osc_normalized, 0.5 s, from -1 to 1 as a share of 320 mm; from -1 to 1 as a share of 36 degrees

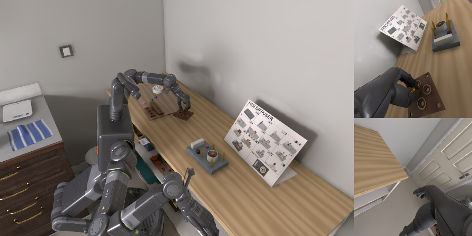R 300 -603 183, 0 0 -100, 70 -71 0, 96, tips 15 -12 123, 21 106 124, 4 106 125, -13 107 122, -28 104 102. L 500 240 117, 0 0 -100, -79 61 0, 5, tips 16 -36 124, 24 -57 125, 7 -56 126, -10 -42 56, -22 -41 51. Base. Camera 90 -1040 1033, 22 78 -59, 96 -28 -1

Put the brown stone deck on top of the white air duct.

[0.001, -0.001, -0.001, 0.000, 0.000, 0.000, -1.00, 0.000, 0.000, 0.000, 0.000, 0.000, 0.000, 0.000, 0.000, 0.000, 0.000, 0.000, 0.000, 0.000, 0.000, 0.000, 0.050, -0.409, 0.050, 0.006, -0.003, -0.159, 1.00, 0.000, 0.000, 0.000, 0.000, 0.000, 0.000, 0.000, 0.000, 0.000, 0.000, 0.000, 0.000, 0.000, 0.000, 0.000, 0.000, 0.000, 0.000]
